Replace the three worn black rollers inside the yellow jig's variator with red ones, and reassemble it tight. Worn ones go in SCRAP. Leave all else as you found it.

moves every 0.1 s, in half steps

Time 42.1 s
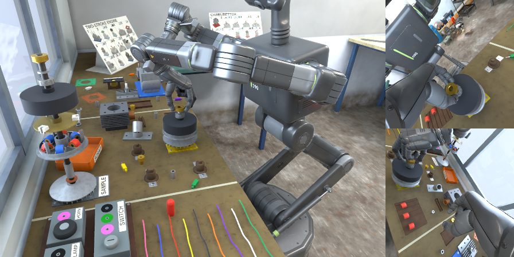C530 R470591528500600500437500422011t515528624i515565625m506543574r490540566l479539559e502574617 L487606465500600500400500505029t516476625i524432626m506431625r490460566l478461560e525553427

L503498499500596500500t499500499i500506500m500505500e507444560
L503498499500554500500i500501499m500505500
Lt499496499i499503499m500501500
Lt500490499i499505499m500502499r500500499l501499499
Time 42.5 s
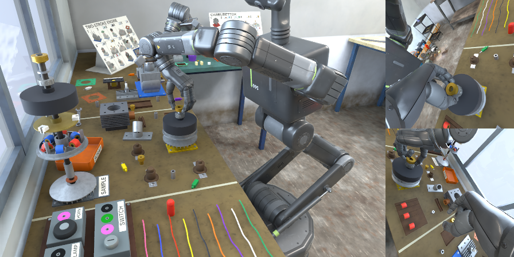C530 R470591528500600500437500422011t515528624i515565625m506543574r490540566l479539559e501574616 L488606465501600500412501547028t516477625i524434625m507434626r490460566l478461560e526546434

L503498499499500502500t500485497i499508498m500504498r500500497l501500497
L503498499t500487497l501499497
L503498499499492502500m500505498r500500497
L503498499501454503500t501488497r500500497l501499497
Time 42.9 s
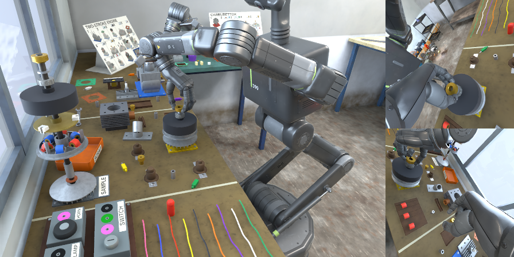C530 R470592528500600500437500422011t515528624i515565625m506543574r490540566l479539559e501574617 L487606465500600500411500546025t515475625i524435626m507434625r490460563l479460557e526546434

Re503500499 L503498499502412501500e492544457
L503498499502384501500r500500497e494566428
L503498499501378498500r500499497l500500498e505562417
L503498499500376500500m499506498l500500498
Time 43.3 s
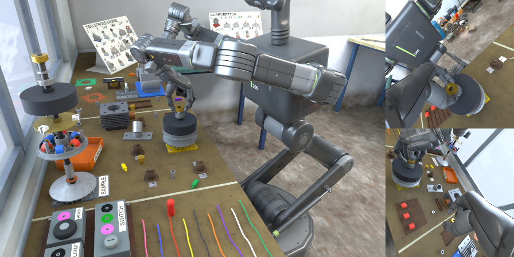C530 R470592527500600500437500422011t515528624i515565625m506543574r490540566l479539559e501574617 L487606465500600500402500480025t515474624i524435626m507434625r490460560l479460554e526556422

L503498499500376500500t502486497i498508498r500499497l500500498
L503498497500376500500t503485496i498509497m499507497l500499498e550522398
L503498499500376500500r500499498
L503498499500376500500r500499499
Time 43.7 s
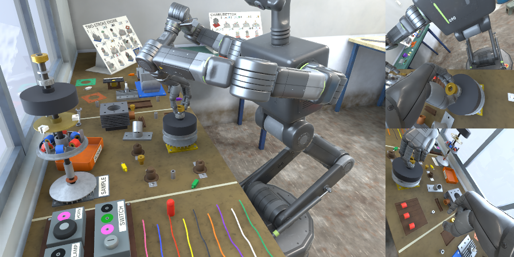C530 R470592528500600500437500422011t515528624i515565625m506543574r490540566l479539559e502574617 L487606465501600500450500414025t515474624i524435625m506434625r490459557l478459551e535559403

L503496499499376502500i499509498l500499499e580464425
Re500498500 L503496497501376503500r499499499e585440445
L503496497501378503500
L503498499501386503500e571394502
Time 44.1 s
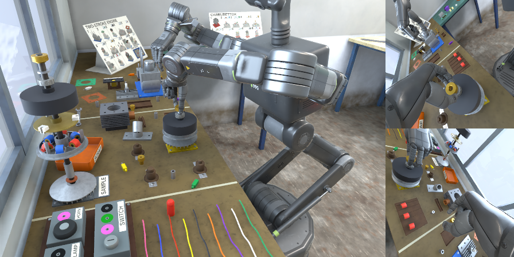C530 R470591528500600500437500422011t515528624i515565625m506543574r490540566l479539559e502574617 L487606465501600500531500405025t516474624i524435626m506434625r490458556l478458551e550549391

L504498500499396502500
L504498502499402502500e550344596
L504498502499404502500
L504498500500408500500
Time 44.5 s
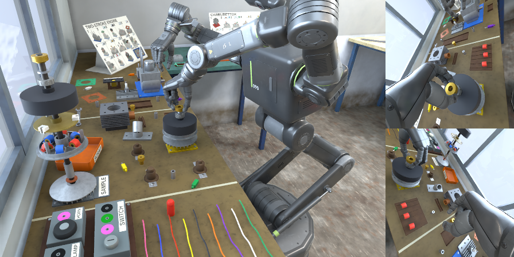C530 R470592527500600500437500422011t515528624i515565625m506543574r490540566l479539559e502574617 L487606465500600500584500446025t515474624i524435626m506434625r489458556l478458551e560521407

L505496498500422500500
L503496497498440499500
L506498496498452499500e514470604
L503498497497456501500e504490552
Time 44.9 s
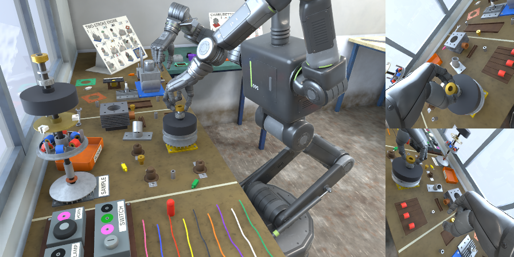C530 R470592528500600500437500422011t515528624i515565625m506543574r490540566l479539559e501574617 L487606465501600501599499487025t515474624i524435626m506434625r489458556l478458551e566506438

L503500497499456502500e498498525
L503498497499448502500e492500525
L503498499498420499500e479506528
L503498499498394499500t501485497i498511497r500499500e456518520
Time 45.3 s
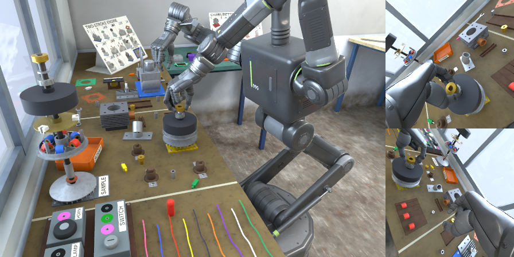C530 R470591528500600500437500422011t515528624i515565625m506543574r490540566l479539559e501574617 L487606465500600500597500525025t516474624i524435626m506434625r489458556l478458551e564506443

L503500499500380500500e433534508
L503498499500376500500e418548498
L503496499500376500500e408564491
L504496500500376500500e402580484
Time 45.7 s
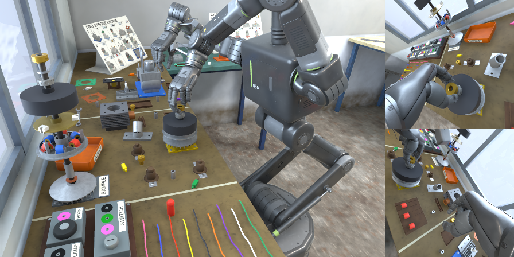C530 R470592528500600500437500422011t515528624i515565625m506543574r490540566l479539559e501574617 L487606465500600500547500588025t515474625i524435626m506434625r490457556l478458551e550514443

L504496500500378500500e405592479
L504496500501376498500e409602474
L503496499501376498500e418610469
L503496497501390498500
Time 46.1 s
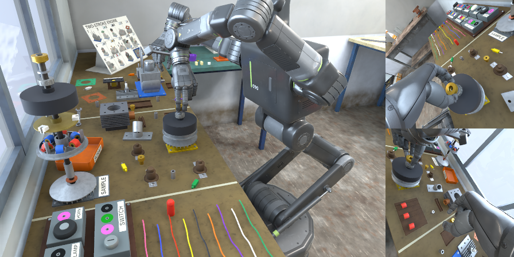C530 R470591528500600500437500422011t515528624i515565625m506543574r490540566l479539559e501574616 L487605465500600500467499594025t515474625i524435626m506434625r490457556l478458551e533533438

L503498497498430499500
hold
hold
hold
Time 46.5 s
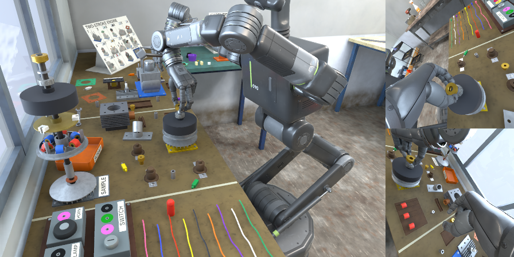C530 R470591528500600500437500422011t515528624i515565625m506543574r490540566l479539559e501574617 L488605465500600499440501580025t515475625i524436626m506435625r490457556l478458551e529538438

hold
L502498496502500501500
L501494498
L503486499e499502497
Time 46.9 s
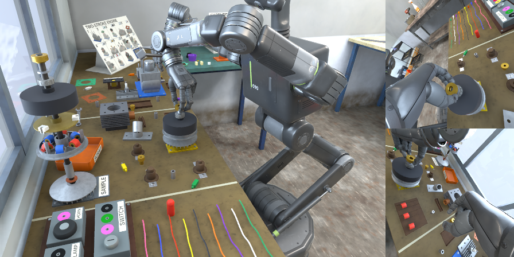C530 R470592528500600500437500422011t515528624i515565625m506543574r490540566l479539559e501574617 L487605465500600500440500580025t515475625i524436626m506435625r490457556l478458551e529538438

L503474499500504500500e500502496
L501464492500516500500e501500487
L498464484500532500500e504502476
L493482471500560500500m501506499e503514451
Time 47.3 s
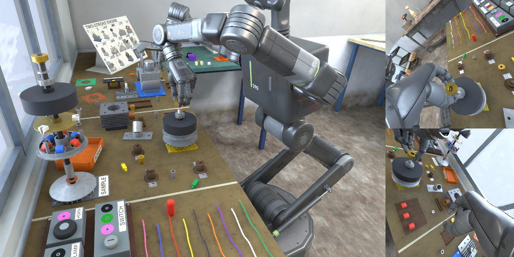C530 R470591528500600500437500422011t515528624i515565625m506543574r490540566l479539559e501574617 L487599464500600500448500586025t515475625i524436626m506435625r490457556l478458551e530538434

L490502463500582500500e513504445
L488510458500594500500e535472450
L488510456499596502500e548458449
L489510459500594500500
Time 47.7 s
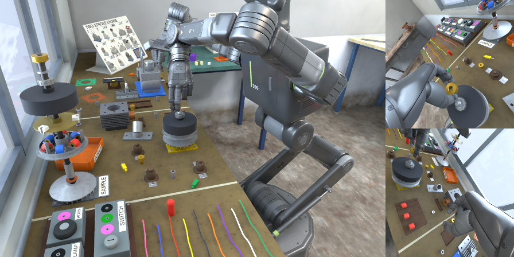C530 R470592528500600500437500422011t515528624i515565625m506543574r490540566l479539559e501574617 L484601456500600500505500600025t515475625i524436626m507434626r490457556l478458551e536535424

L488510458500594500500e540510411
L486510457500594500500
L487512455500596500500
L488510458500596500500
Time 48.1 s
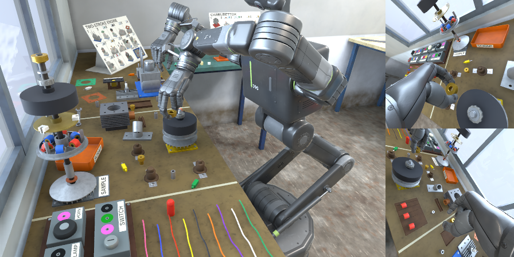C530 R470592527500600500437500422011t515528624i515565625m506543574r490540566l479539559e501574617 L481603447501600500564499577025t515475625i524436626m507434626r490457556l478458551e545538405

L489510459499596502500e564540406
L489510459501596503500e567544414
L489518459500592500500
L491534461500580500500
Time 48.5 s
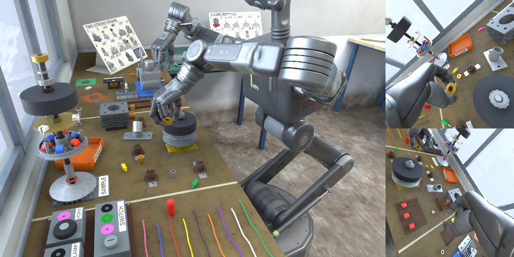C530 R470591528500600500437500422011t515528624i515565625m506543574r490540566l479539559e502574617 L478606440500600500597500522025t515475625i524436626m507434626r490457556l478458551e557546388

L491558470500564500500
L494586482502536501500e507558473
L501604494e490554487
L503604499e486550492
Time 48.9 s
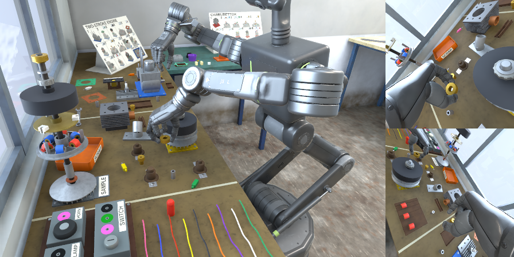C530 R470591528500600500437500422011t515528624i515565625m506543574r490540566l479539559e502574617 L477622436500600500600500493025t515475625i524436626m507434626r490457556l478458551e559558382

L504592502e481548498
L503570499499500502500
L503548499
L503526499
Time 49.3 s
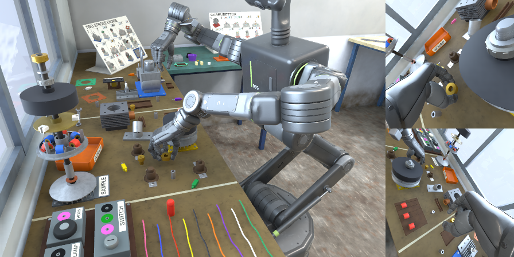C530 R470591528500600500437500422011t515528624i515565625m506543574r490540566l479539559e502574617 L477637436500600500600500493025t515475625i524436626m507434626r490457556l478458551e557566381

L503514499t502489497i499506498m500504498
L503506499t500498500i500502500m500501500
Lt500501500i500499500m500499500
Lt500501500i500498500m500498500
